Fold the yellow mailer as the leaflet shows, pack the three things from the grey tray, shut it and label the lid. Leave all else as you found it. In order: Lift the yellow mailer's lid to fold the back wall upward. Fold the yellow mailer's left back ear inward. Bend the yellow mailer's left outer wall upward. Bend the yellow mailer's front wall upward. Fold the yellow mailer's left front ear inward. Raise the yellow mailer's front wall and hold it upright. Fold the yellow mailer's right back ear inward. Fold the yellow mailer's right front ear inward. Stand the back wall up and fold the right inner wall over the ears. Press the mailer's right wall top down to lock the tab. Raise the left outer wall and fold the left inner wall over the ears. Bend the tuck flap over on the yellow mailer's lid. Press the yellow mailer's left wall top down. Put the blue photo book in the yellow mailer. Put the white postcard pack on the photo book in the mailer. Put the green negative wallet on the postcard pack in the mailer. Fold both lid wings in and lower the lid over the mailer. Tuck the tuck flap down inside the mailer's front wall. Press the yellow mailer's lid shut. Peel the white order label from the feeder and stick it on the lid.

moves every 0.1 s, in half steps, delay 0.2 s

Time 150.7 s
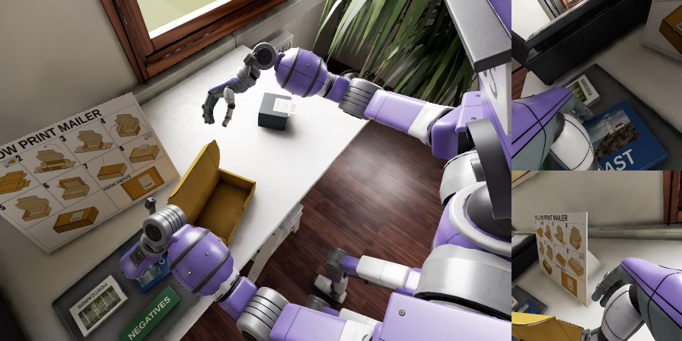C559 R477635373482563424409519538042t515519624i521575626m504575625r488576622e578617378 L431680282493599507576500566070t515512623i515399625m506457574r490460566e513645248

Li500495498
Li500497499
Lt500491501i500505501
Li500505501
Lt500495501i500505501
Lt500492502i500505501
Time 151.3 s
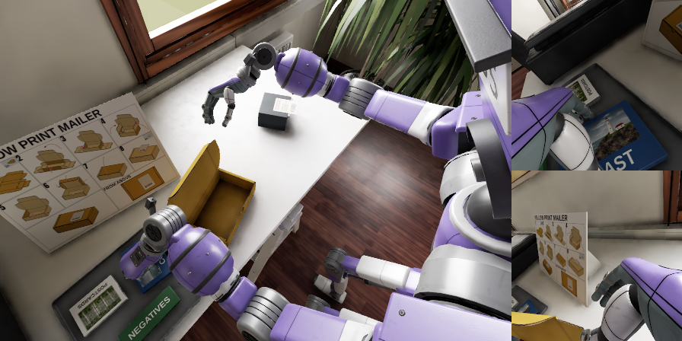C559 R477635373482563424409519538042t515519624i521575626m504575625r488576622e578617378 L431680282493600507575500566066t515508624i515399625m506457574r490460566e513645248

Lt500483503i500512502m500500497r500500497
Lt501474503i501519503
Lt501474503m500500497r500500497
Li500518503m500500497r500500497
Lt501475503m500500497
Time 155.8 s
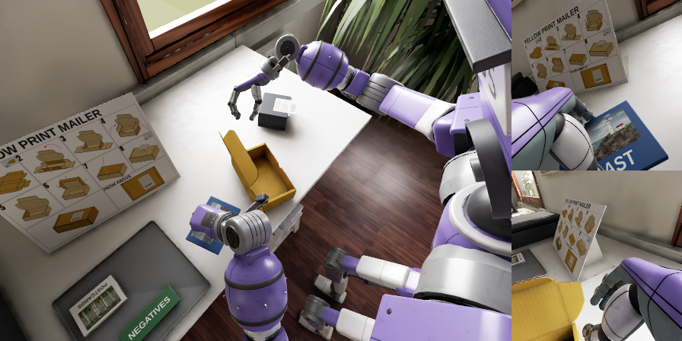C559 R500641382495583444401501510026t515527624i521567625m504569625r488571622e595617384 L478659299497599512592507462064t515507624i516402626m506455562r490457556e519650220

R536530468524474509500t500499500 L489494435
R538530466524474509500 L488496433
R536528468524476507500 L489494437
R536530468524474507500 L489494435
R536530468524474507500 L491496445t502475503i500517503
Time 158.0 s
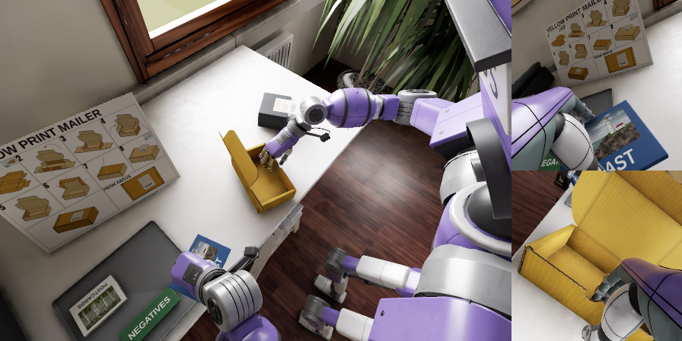C559 R525676362494600497413493450031t515524625i521570625m504570625r488571622e620625380 L474657275497599512592507462064t516507624i516401626m506455562r490457556e523643196

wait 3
Rt500505500i500497500m500496500r500495500
Rt500506500i500496500
Ri500496500m500496500r500494500
Rt500505500i500496500m500496500r500494500
Rt500504500i500496500m500496500r500495500
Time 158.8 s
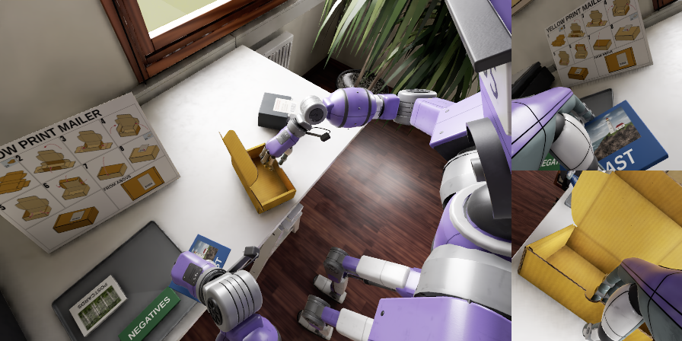C559 R525676362494600497413493450023t515528625i521566625m504567625r488566622e620624380 L474657275497599512592507462064t516507624i516401626m506455562r490457556e523643196

Rt500505500i500496500m500496500r500494500
Rt500505500i500496500m500496500r500494500
Rt500505500i500496500m500496500r500494500
Rt500505500i500496500m500496500r500494500
Rt500505500i500496500m500495500r500495500
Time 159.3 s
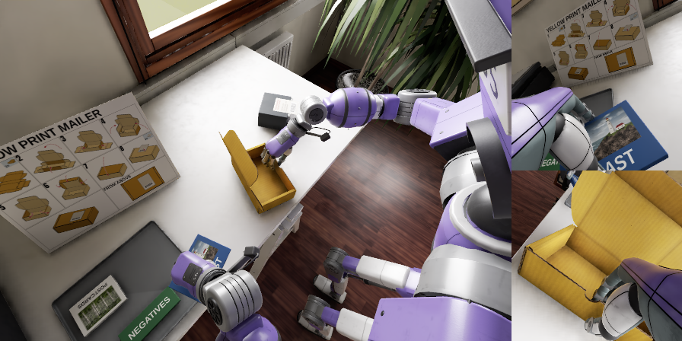C559 R525676362494600497413493450010t515535625i521560625m504561625r488557622e620624380 L474657275497599512592507462064t516507624i516401626m506455562r490457556e523643196

Rt500505500i500496500m500495500
Rt500500499i500495500m500495500r500499499
Ri500495500m500495500
Rt500506498i500498499m500499499r500498499
Rt502521493i499493497m500498498r500498499
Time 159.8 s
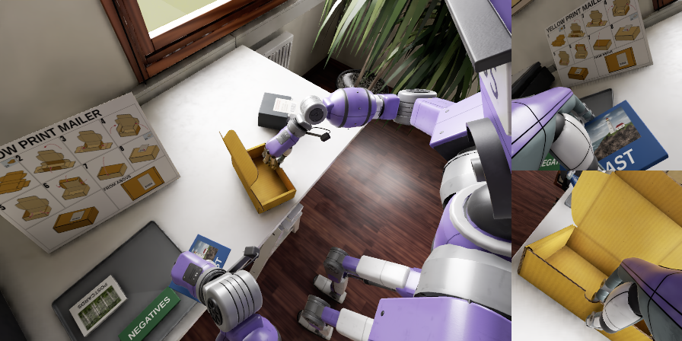C559 R525676362494600497413493450001t515538625i521555626m504554625r488553622e620624380 L474657275497599512592507462064t516507624i516401626m506455562r490457556e523643196

Rt504534485i499486493m500494496r501496498
Rt504537480i499481490m500491495r501495498
Rt504534482i498479490m500490495
Rm501490495
Ri500478489
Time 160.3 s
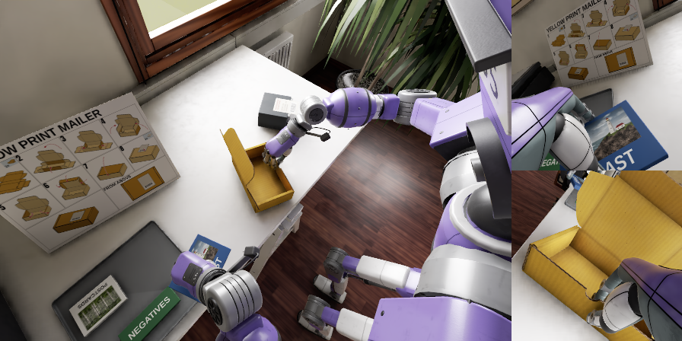C559 R525676362494600497413493450000t515543624i520555625m504554625r488552621e620624380 L474657275497599512592507462064t516507624i516401626m506455562r490457556e523643196

hold
hold
hold
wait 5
R497500495500506500500
R488500480500518500500t502533482
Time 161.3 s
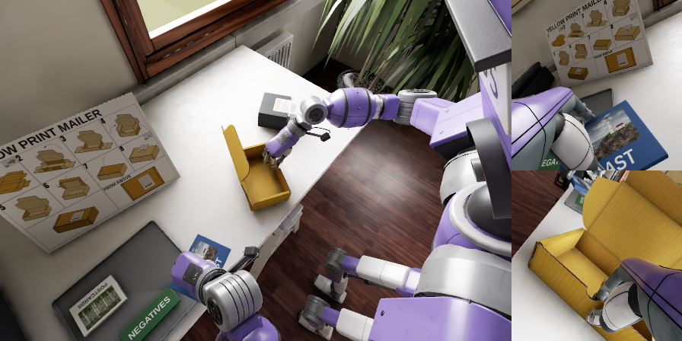C559 R525676362494600497413493450000t516543624i521555625m504553625r488551621e620624380 L474657275497599512592507462064t516507624i516401626m506455562r490457556e523643196

R481500465500530500500
R477500460500536500500
R475500460500536500500
R475498458500536500500
R475498460500536500500
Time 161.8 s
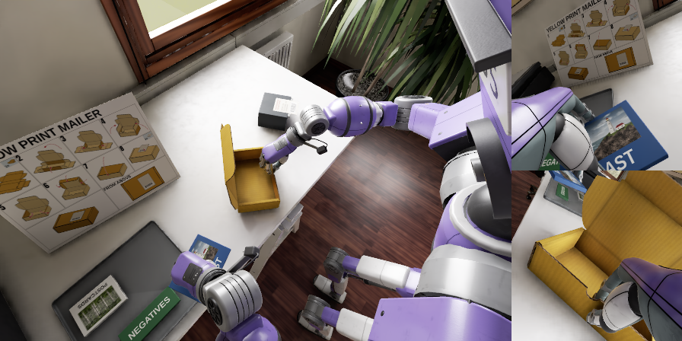C559 R520676354494600498404493474000t516543624i521555625m504553625r488551621e618630377 L474657275497599512592507462064t516507624i516401626m506455562r490457556e523643196

R475500460500538500500
R475500460500538500500
R476498462500536500500
R476498462500536502500
R475500460502536502500
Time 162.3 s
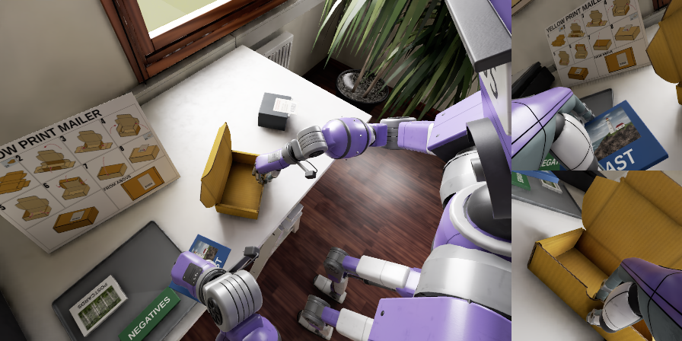C559 R513676344493600500400493507000t516543624i521555625m504553625r488551621e611642366 L474657275497599512592507462064t516507624i516401626m506455562r490457556e523643196

R477502460502536500500
R476500462500536500500
R475500460500536500500
R475500460500536500500e448524443
R481498467502530500500e456516454 Lt500475502
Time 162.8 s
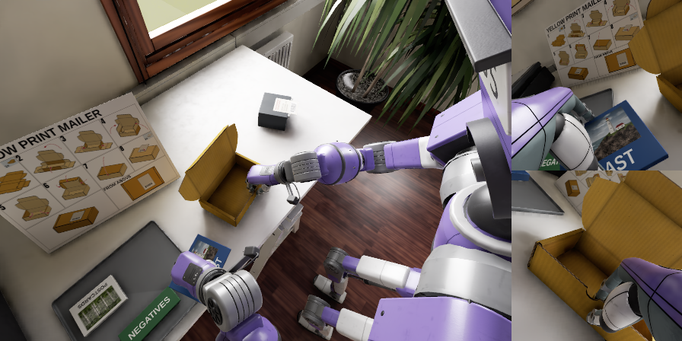C559 R507676334493600502408493539000t516543624i521555625m504553625r488551621e599653350 L474657275497599512592507462064t516507624i516401626m506455562r490457556e523643196

R488498482502516500500
R497500495t501532483m500491496r500496498
hold
hold
hold
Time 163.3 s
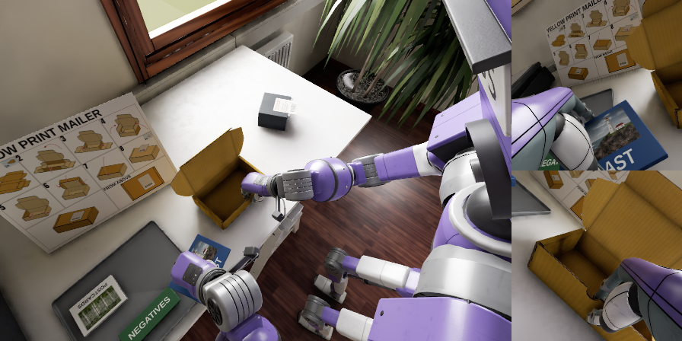C559 R504676329494600504415493552000t516542624i521555625m504553625r487550621e593655344 L474657275497599512592507462064t515507624i516401626m506455562r490457556e523643196

R500500500500492500500
R500500500500484500500
R500498500500478500500
R500498500500478500500
hold
R500500500
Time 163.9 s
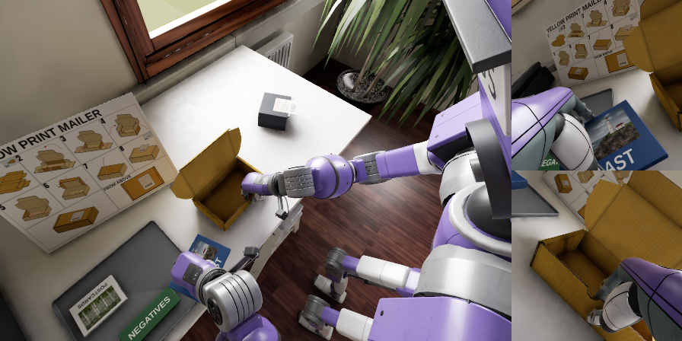C559 R504676329494600503409493541000t516542624i521555625m504553625r487550621e595653348 L474657275497599512592507462064t515507624i516401626m506455562r490457556e523643196

hold
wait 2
Rt500525488i499482492m501494496r501498499
Rt500509497i500494498m500498499r500499500
Rt500499500i501501500m500501500r500501500
Rt500499500m500501500r500501500
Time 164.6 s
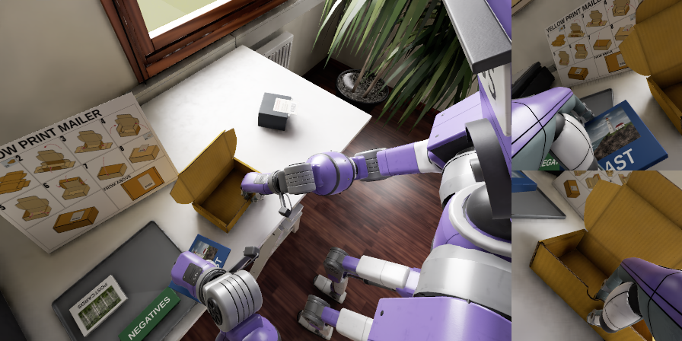C559 R504676329493600503408493538000t515542624i519556625m504553625r487550621e596653348 L474657275497599512592507462064t515507624i516401626m506455562r490457556e523643196

Rt500499500i500501500m500502500r500502500
Rt500498500i500502500m500502500r500503500
Rt500494499i500505499m500505500r500508500
Rt499488499i500511499m500510500r500508500
Rt499484500i500515500m500514500r500512500
Rt500484500i500514500m500515500r500514501
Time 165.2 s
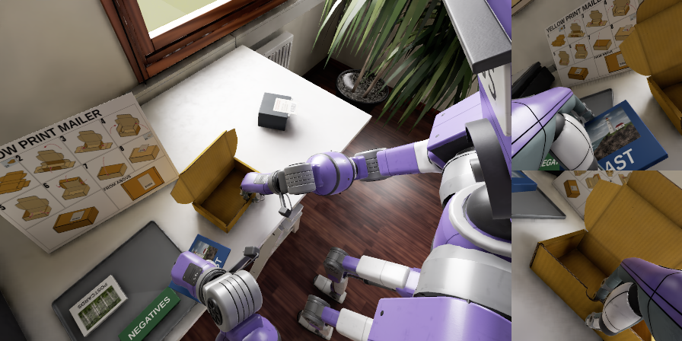C559 R504676329493600503408493538008t516536624i521560625m504558625r487557621e596653348 L474657275497599512592507462064t515507624i516401626m506455562r490457556e523643196

Ri500507500
Rt500495500r500509500
hold
hold
hold
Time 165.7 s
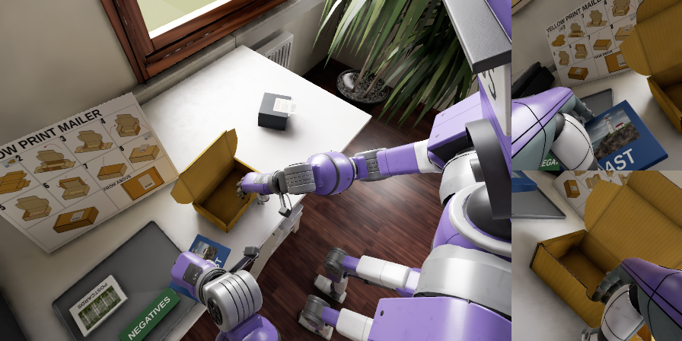C559 R504676329493600503408493538041t515519624i521575625m504575625r487573621e596653348 L474657275497599512592507462064t515507624i516401626m506455562r490457556e523643196

hold
R500498500
R500486500
R500470500
R502458502
R504448507498500500500 Lt501475503i499518503
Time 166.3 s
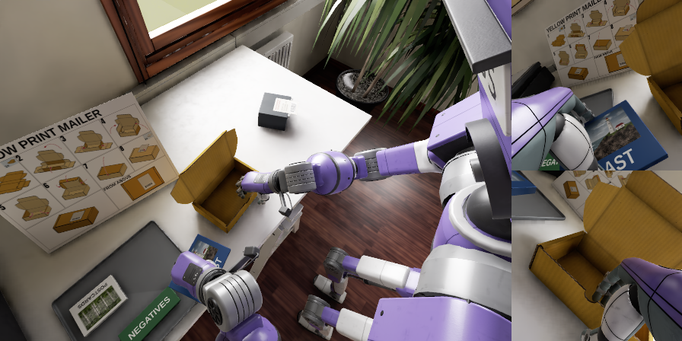C559 R504673329493600503408493538042t515518624i521575625m504575625r487575621e594653348 L474657275497599512592507462064t515507624i516401626m506455562r490457556e523643196

R506436517496500501500
R508428529490502502500e483480528
R508438547480506502500
R505454564470508504500 L501500504
R502462571465510507500 L503500526500504500500
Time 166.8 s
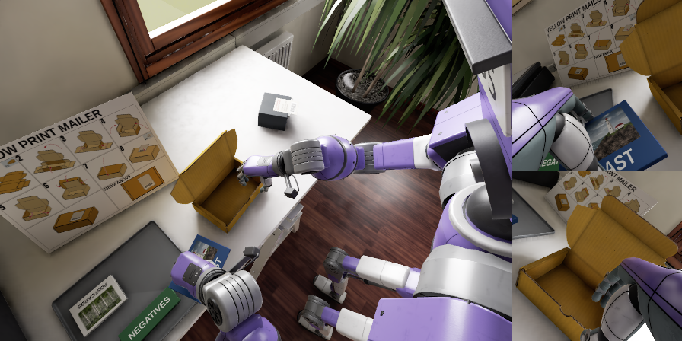C559 R506657335492600495409494540042t515518624i521575625m504575625r487575621e591649354 L474657275497599512592507462064t515507624i514401626m506455562r490457556e523643196

R503466573465510507500 L506502548500510498500
R502468571464510505500 L506502558500512498500
R502470571464510505500 L504502560500512500500
R500468571465510507500 L507502562500512500500
R502468571465512507500 L506504560500510500500
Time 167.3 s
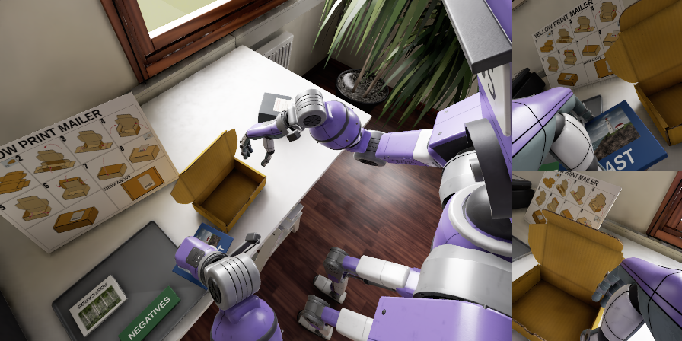C559 R506647353485592465413504549042t515519624i521575625m504575625r487575621e596646360 L475658286499599512589506455064t515507624i514401626m506455562r490457556e519646205

R502468571465512507500 L506504560500510500500
R502468571465510507500 L509504562500510498500
R500470571465510507500 L511502563500510498500
R496472568466510505500 L513502563500508500500t500475502i502518503
R476478564471510506500 L515504562
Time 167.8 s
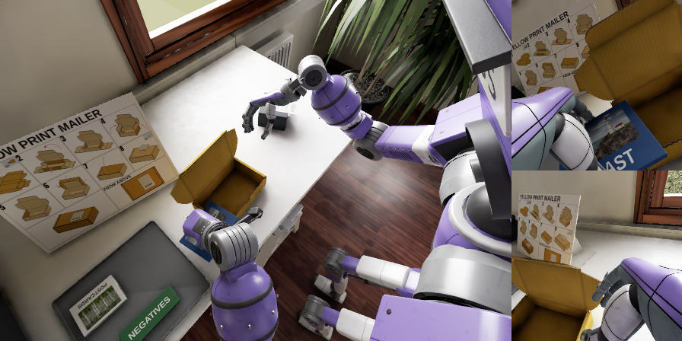C559 R506638371475575439417516553042t515519624i521575625m504575625r487575621e595643364 L477659302501599511585505447064t515507624i514401626m506455562r490457556e515648219

R455486558478508504500 L519504563502504502500
R436496546486504503500 L522502565t499478502
R433504530 L523502565
R454506514 L523504565e503498555
L525504562t502479502i500521503
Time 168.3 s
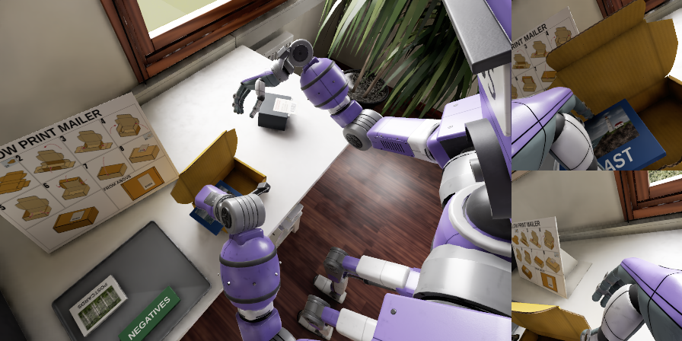C559 R494635384469562428419523554042t515519624i521575625m504575625r487575621e583635368 L482660319501599512583506444063t514504625i516399625m506455562r490457556e515649235

L525502562500500502500e500494549
L524504558e488486541
L514502538e486486523
hold
L500498500
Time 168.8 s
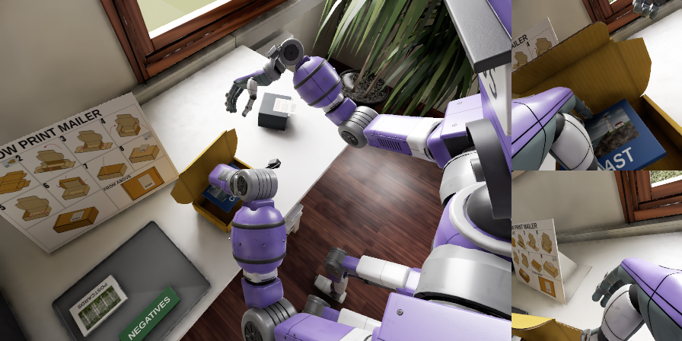C559 R492635384469562428419522554042t515519624i521575625m504575625r487575621e582634368 L487661334500599512583506444063t515505625i515399625m506455562r490457556e514646246

L500498500502500500500
hold
hold
hold
L498528500
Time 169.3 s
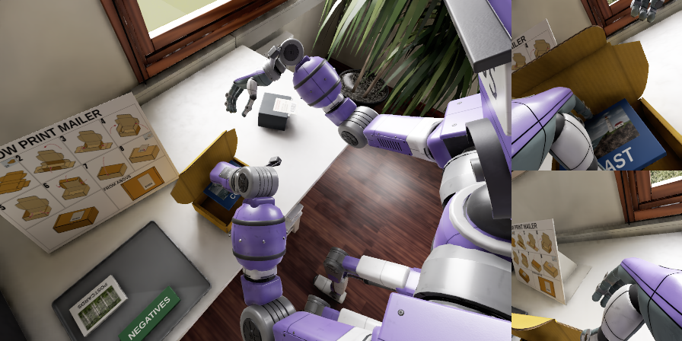C559 R492635384469562428419522554042t515519624i521575625m504575625r487575621e582634368 L487661334500599513583507444063t515505625i515399625m506455562r490457556e514646246

L494556501498502498500
L496570501497502496500
L498566500497502496500
L503570495494500493500
L505568495492500489500t500483500i501528505
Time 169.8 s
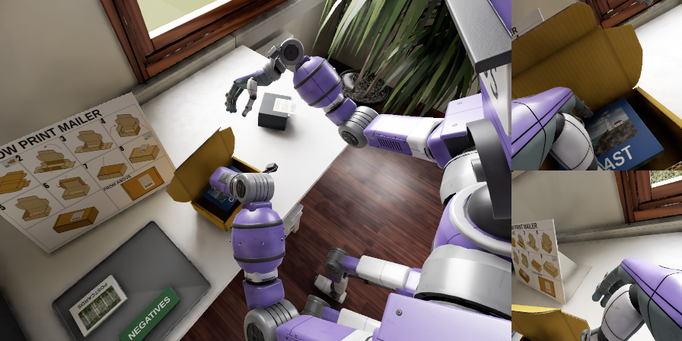C559 R492635384469563428419522554042t515519624i521575625m504575625r487575621e582634368 L486671335500599513582508444060t516498626i515392623m506455562r490457556e517648244

L498520502i500521504
R500498500
Li500519503
L500500500
Lt500484501i500515503
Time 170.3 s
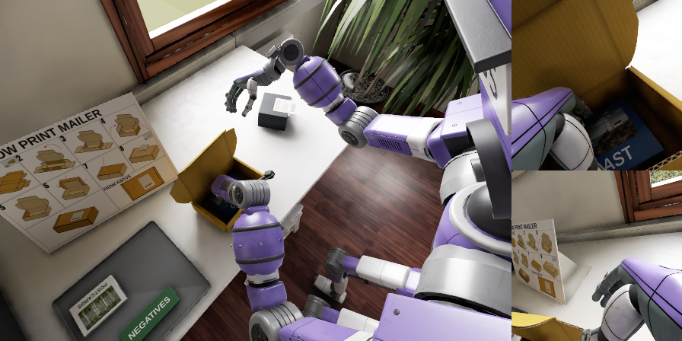C559 R492635384469563428419522554042t515519624i521575625m504575625r487575621e582634368 L487680335505599510582502443062t515503625i515397625m506455562r490457556e518650243

Lt500495501i500505502
Lt500501500i500499500
Lt500501500i500499500
Lt500501500i500498499
Lt500501500
Li500497499
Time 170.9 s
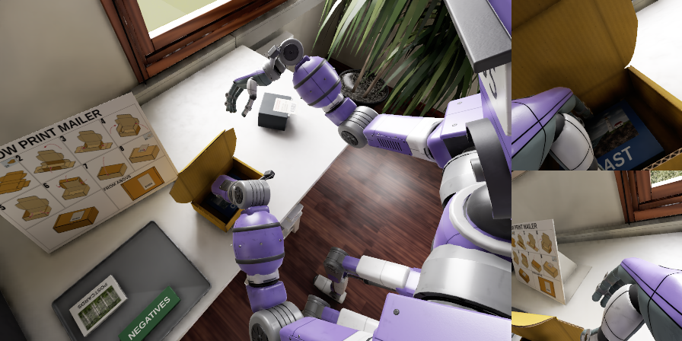C559 R492635384469562428419522554042t515519624i521575625m504575625r487575621e582634368 L487680335505599510582502443065t515505624i515396624m506455562r490457556e518650243

hold
L500496500i500496498
L498480500500500502500i500496499
L498458500503500504500e484490501
L498440500503500505500t501501500i501496499
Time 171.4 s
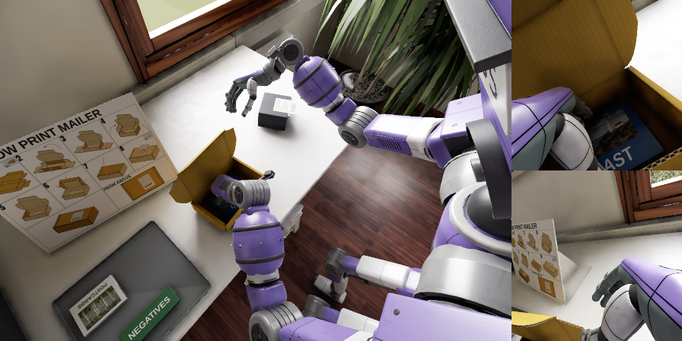C559 R492635384469562428419522554042t515519624i521575625m504575625r487575621e582634368 L487678335504599510582502443065t515505625i515396624m506455562r490457556e518650244

L497434496503502505500i501496499
L492432483501502504500
L485436466499502504500i500498499m500500501
L471462441496500503500t499502499i499503501m500501505r500502505
L457486421495502503500t499503499i499504501m500502507r500501505
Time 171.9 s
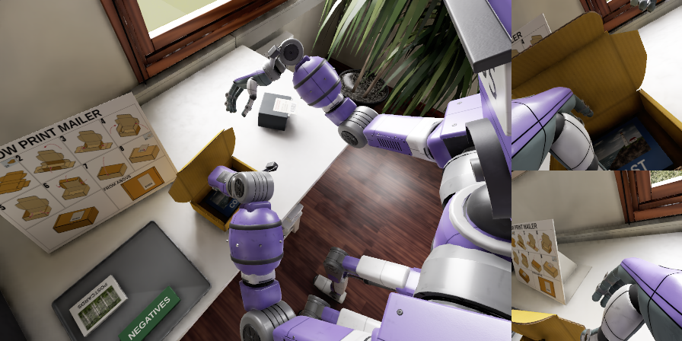C559 R492635384469562428419522554042t515519624i521575625m504575625r487575621e582634368 L485662331500599512582507443068t516506625i516392623m506455562r490457556e513646243

L451500410493502504500i500504501m500502507r500501505
L449500410493502504500i500502501m500500506r500501505e479482419
L445500411491502504500m500500505r500501505
L442500416491504504500r500501504
L433500422491504504500
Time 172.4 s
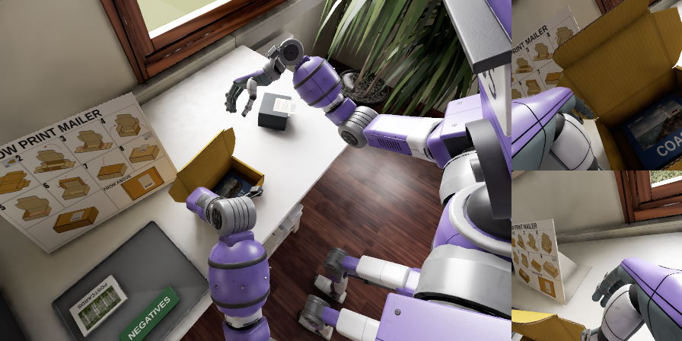C559 R492635384469562428419522554042t515519624i521575625m504575625r487575621e582634368 L472660308496600506580506441068t515509624i515396624m506457573r490459564e508643223

L424500428491504504500
L419500433491502506500
L420500439491502506500
L418500439491504506500
L414500438489504506500
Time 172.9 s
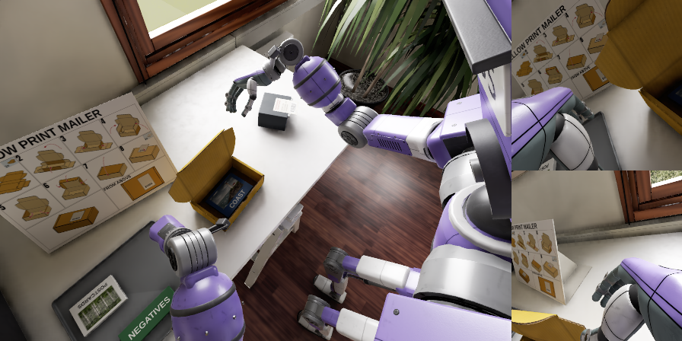C559 R492635384469562428419522554042t515519624i521575625m504575625r487575621e582634368 L453660289492600497578505438068t515509624i515396624m506457574r490460566e504635210

L416500440491504506500
L419500441491504506500
L416500438491502506500
L416500438489502506500
L418500439489504506500
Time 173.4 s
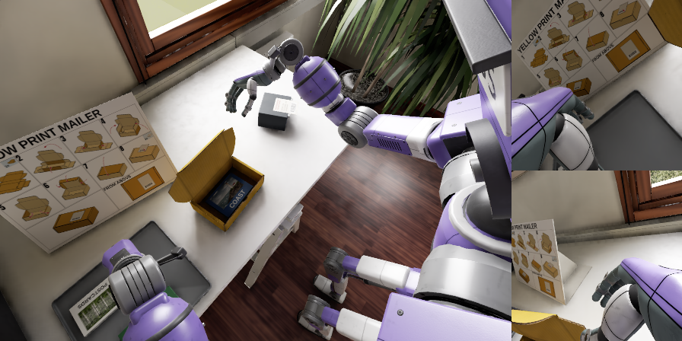C559 R492635384469562428419522554042t515519624i521575625m504575625r487575621e582634368 L430660273487599489576503435068t515509624i515396624m506457574r490460566e500628205

L418504439489504506500
L425516444489504506500
L433524451489504508500
L459518472493502506500
hold
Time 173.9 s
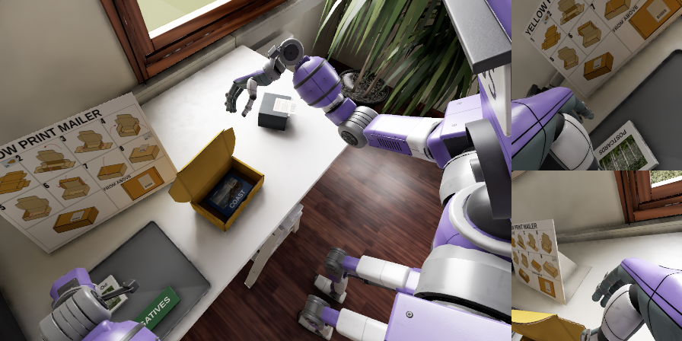C559 R492635384469563428419522554042t515519624i521575625m504575625r487575621e582634368 L409662257481596480573500432068t515509624i515396624m506457574r490460566e496623208

hold
L502500500
hold
hold
L498530502500502500500
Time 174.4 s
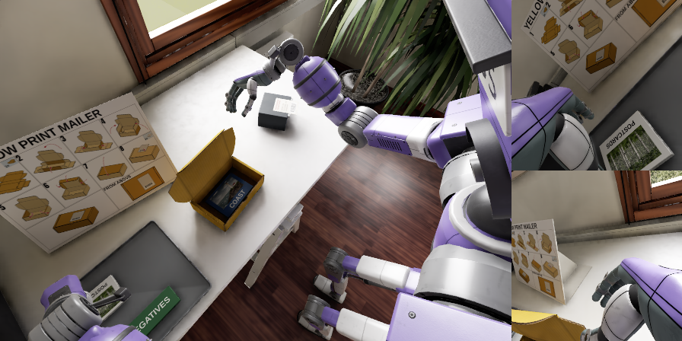C559 R492635384469563428419522554042t515519624i521575625m504575625r487575621e582634368 L407663256480596479573500432068t515509624i515396624m506457574r490460566e495622208

L498558502
L501566504
L500554502
L500544500
L500534500
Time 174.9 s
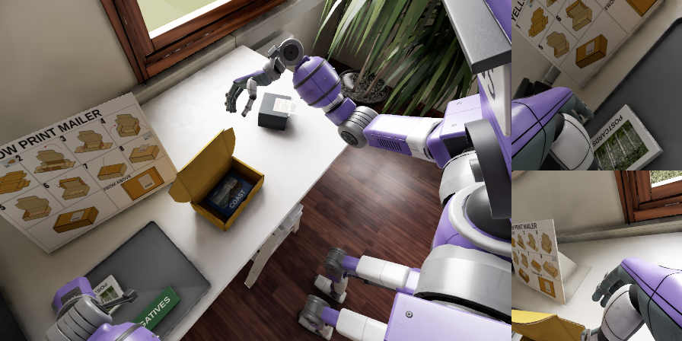C559 R492635384469563428419522554042t515519624i521575625m504575625r487575621e582634368 L407675256480596479573500431068t515509624i515396624m506457574r490460566e497626211

L500518500
hold
L500502500
hold
Lt500495501i500503501
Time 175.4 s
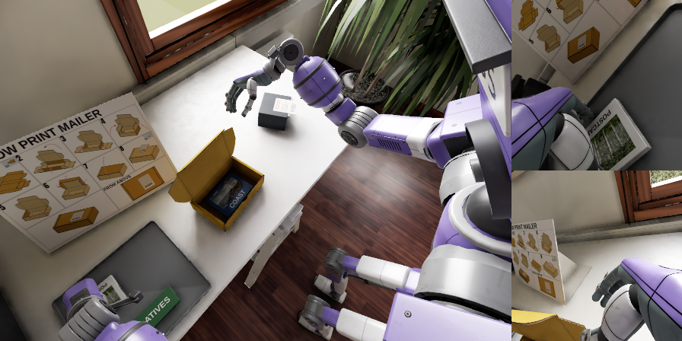C559 R492635384469563428419522554042t515519624i521575625m504575625r487575621e582634368 L407680256480596479573500431068t515509624i515396624m506457574r490460566e497627212

Lt500493501i500505501
Lt500493501i500505501
Lt500495500i500505500
Lt500496500i500505500
L500500500t500496500i500504500
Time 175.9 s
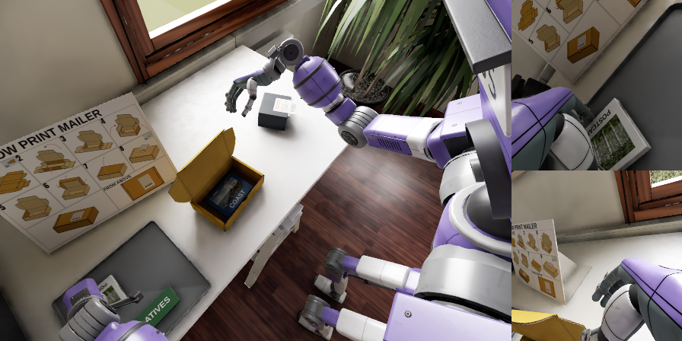C559 R492635384469562428419522554042t515519624i521575625m504575625r487575621e582634368 L407680256480596479573500431057t515502625i515403625m506457574r490460566e497627212

Lt500496500i500505500
Lt500499500i500501500
Lt501492501i501509501m500500499r500500499
Lt501483501i501517501m500500497r500500497
Lt501478500i501522501
Lm500500497r500500497
Lt501478499i501522500m500500497r500500497
Lt501479500m500500497
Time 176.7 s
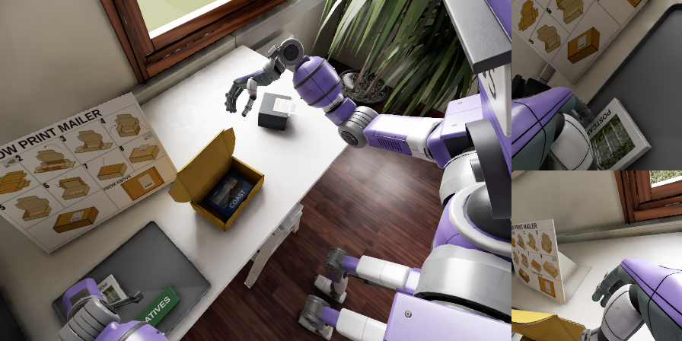C559 R492635384469562428419522554042t515519624i521575625m504575625r487575621e582634368 L407679256480596479573500431052t515499625i515407626m506457571r490460563e497627212

Lm500500497r500500497
hold
Lm500500497r500499497
hold
L500498500t501478500m500500497r500499498
L500484500
L502462502
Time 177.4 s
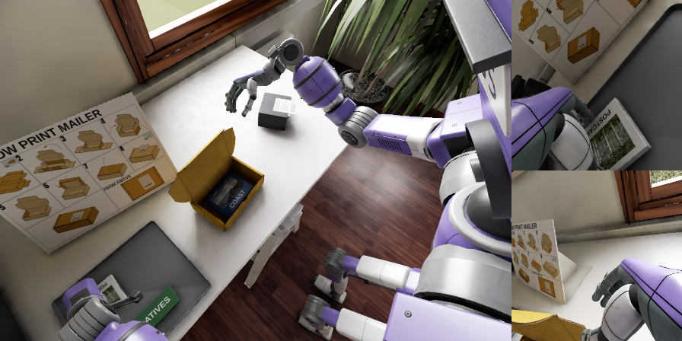C559 R492635384469562428419522554042t515519624i521575625m504575625r487575621e582634368 L407679256480596479573500431052t515499625i515407626m506457565r490459557e497627212

L515434511m500499499r500499499e495480476
L531418524500498502500
L551424541500496502500
L568444551500494502500
L578470560
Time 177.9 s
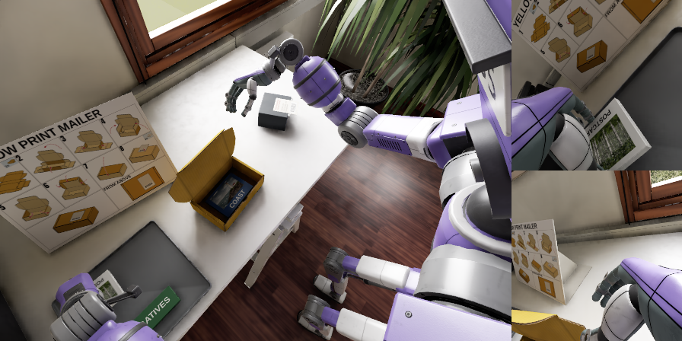C559 R492635384469562428419522554042t515519624i521575625m504575625r487575621e582634368 L412665260479595479573501432052t515499625i515407626m506456563r490457556e497624207

L583488565502496500500
L585500564502496500500
L585500566502496502500
L585500564502496500500
L587500568500496500500
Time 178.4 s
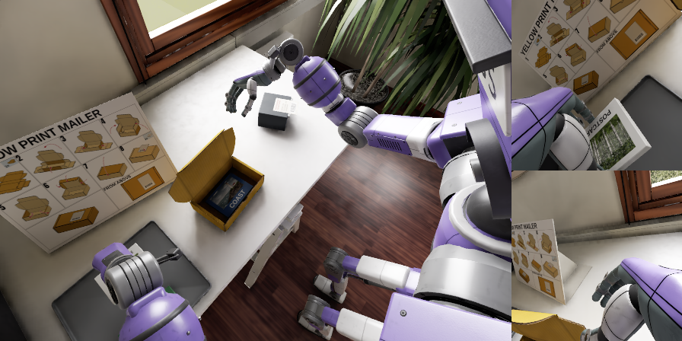C559 R492635384469562428419522554042t515519624i521575625m504575625r487575621e582634368 L433660276479595479576503435052t515499625i515407626m506456563r490457556e500630208

L583500565500494500500
L585500566
L583500567502496502500e510524551
L581500567500496502500
L574502571500496502500
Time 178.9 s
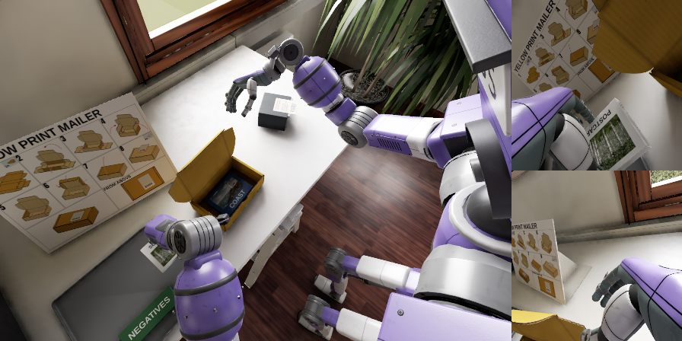C559 R492635384469563428419522554042t515519624i521575625m504575625r487575621e582634368 L455660293479595479579504438052t515499625i515407626m506456563r490457556e504638220

L569504578
L560502582502498500500
L552502583502496500500
L548504584e517500584
L551504588500498502500e517496584
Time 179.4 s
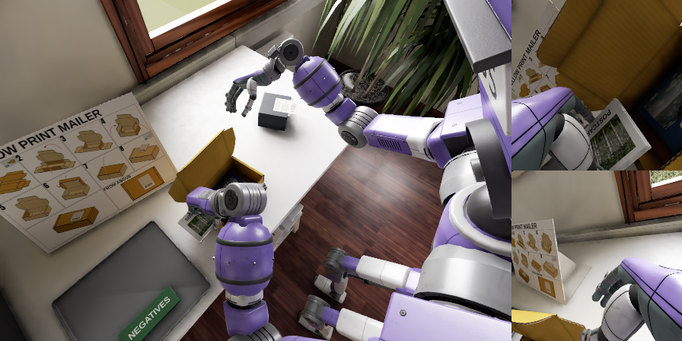C559 R492635384469563428419522554042t515519624i521575625m504575625r487575621e582634368 L473660313478595480581506441052t515499625i515407626m506456563r490457556e508643240

L548504586500498502500e523494581
L547504580500498502500e526492578
L528500547
L510500518502500500500
hold
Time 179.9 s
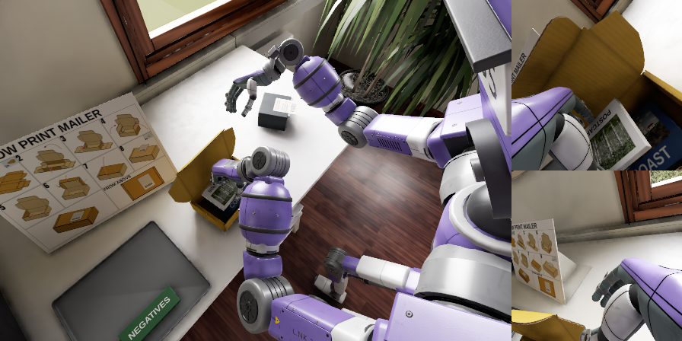C559 R492635384469563428419522554042t515519624i521575625m504575625r487575621e582634368 L486661335478595479582507443052t515499625i515407626m506456563r490457556e513641260

hold
L498524500
L494548501500498498500
L494562501497498496500
L498556502497500495500
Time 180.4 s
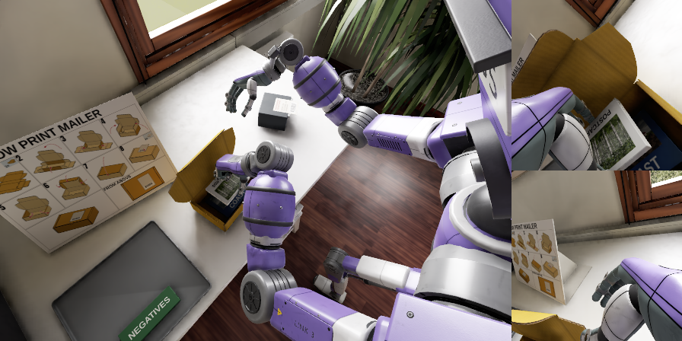C559 R492635384469562428419522554042t515519624i521575625m504575625r487575621e582634368 L486665336478595479582507443052t515499625i515407626m506456563r490457556e515642259

L500546500497502495500
L500534500497500496500t500478500i502521500m500499500r500499500
L500518500
hold
hold
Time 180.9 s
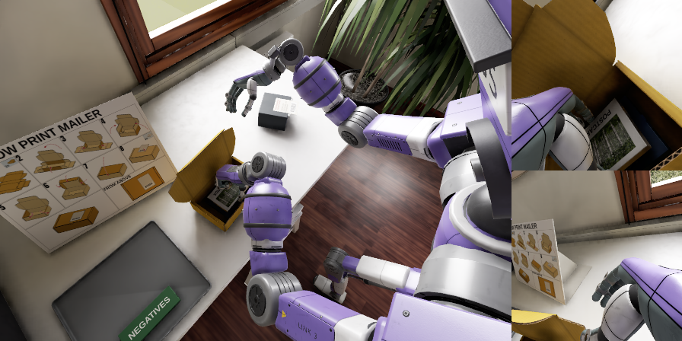C559 R492635384469563428419522554042t515519624i521575625m504575625r487575621e582634368 L485677336482595477583502444053t515499625i516407626m506455563r490457556e517644259

Lt500484500i500516500
Lt500495500i500505500
Lt500501500i500499500
Lt500501500i500499500
Lt500501500i500498500
Lt500502500i500498500
Lt500505500i500495500m500501502r500501501
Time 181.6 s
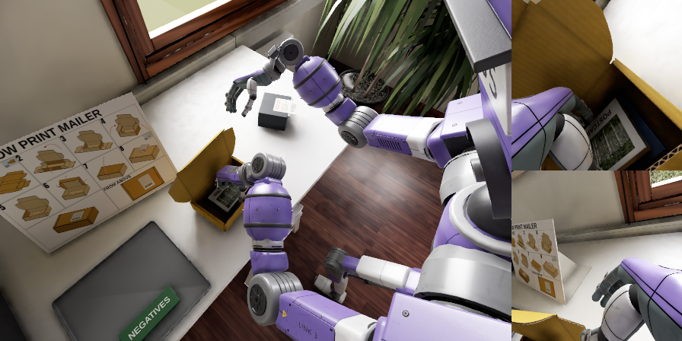C559 R492635384469562428419522554042t515519624i521575625m504575625r487575621e582634368 L485677336482596477583502444057t514502624i516404625m506455563r490456556e517644259

Lt501505500m500501505r500502505
Lm500500506r500501505
Lm500500506r500501505
Li499500500m500500505r500501505
Lm500501505r500501504
L500498500r500501503
